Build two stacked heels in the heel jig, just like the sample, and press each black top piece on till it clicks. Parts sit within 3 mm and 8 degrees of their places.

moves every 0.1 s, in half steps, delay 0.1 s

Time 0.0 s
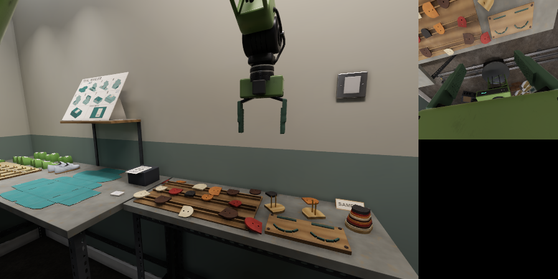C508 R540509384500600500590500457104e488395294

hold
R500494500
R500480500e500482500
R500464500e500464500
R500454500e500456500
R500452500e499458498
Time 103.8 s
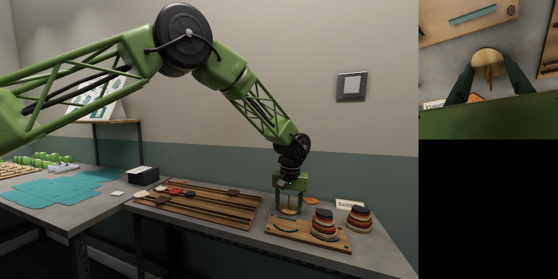C508 R573585410502600506410499544061e487456362

R500502500500500500510
R500502500500500500509
hold
hold
R502498499
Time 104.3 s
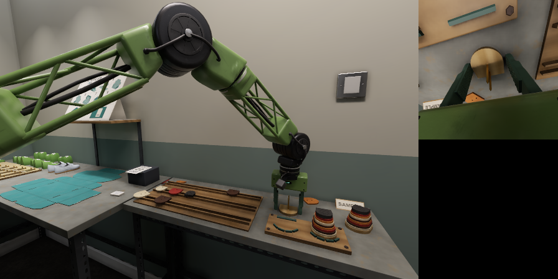C508 R572585410502600506410499544068e486456362

R503470500497500502500
R503438500494500502500
R498422501492500503500
R500432500492500503500
R501460502494500502500
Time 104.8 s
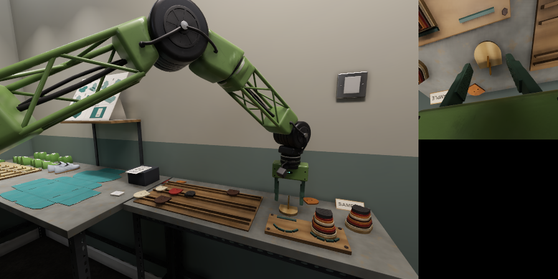C508 R573572410500600502410500544070e483451362

hold
hold
hold
R500520497
R499540496
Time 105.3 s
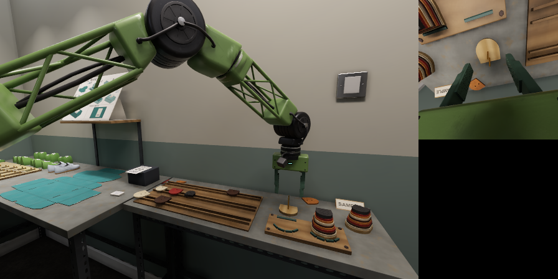C508 R573569410500600500410500544070e483452362

R500552497
R500546500
R500542500
R499538498
R499528498
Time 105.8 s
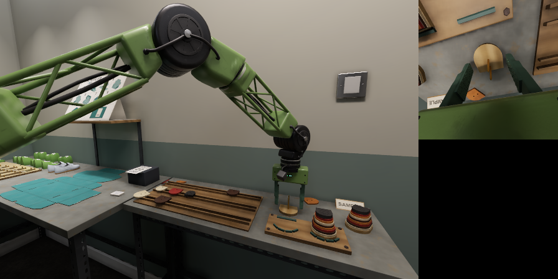C508 R573582409500600500410500544070e486458363

R500520500
hold
hold
R500502500
hold
R500502500500500500490
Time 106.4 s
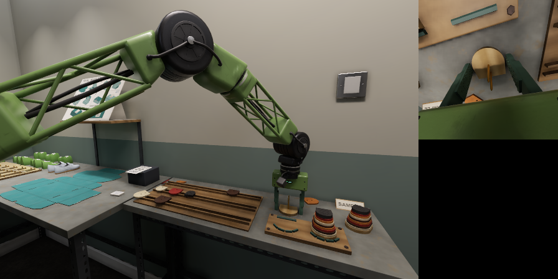C508 R573585409500600500410500544069e487459364

R500502500500500500490
R500500500500500500486
R500500500
hold
hold
R500496500
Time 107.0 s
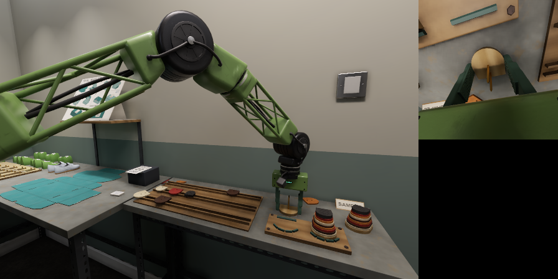C508 R573585409500600500410500544061e487459364

R498478497
R494458487
R480452458
R465462429
R456472414
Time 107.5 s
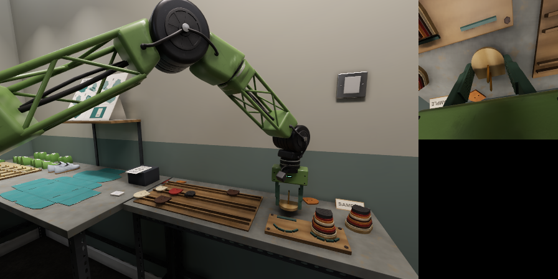C508 R570577403500600500410500544061e483448358

R457484415
R466492431
R477494453
R488496476
R496500491
